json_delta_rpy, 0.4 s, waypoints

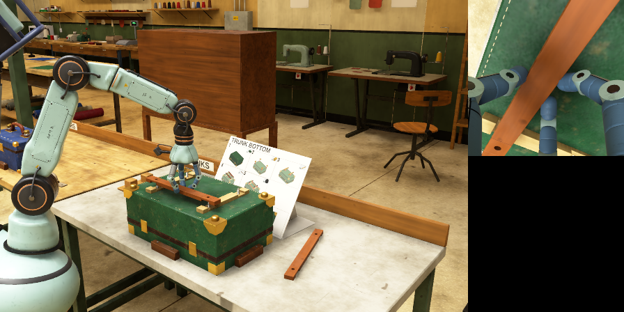R 339 -245 209, -5 2 -100, 100 0 -5, 29, tips 0 -29 147, 15 12 144, -15 12 144. Base. Camera -615 -1315 774, 71 63 -31, 66 -75 -1

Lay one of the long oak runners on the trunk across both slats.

{"arm": {"position": {"x": 0.1, "y": -2.1, "z": -7.0}, "rotation": {"roll": -0.1, "pitch": -0.1, "yaw": 0.0}, "grip": 0.10, "thumb": {"thumb_x": 0.0, "thumb_y": 11.3, "thumb_z": -3.4}, "index": {"index_x": -3.4, "index_y": -5.8, "index_z": -2.4}, "middle": {"middle_x": 3.4, "middle_y": -6.0, "middle_z": -2.5}}}
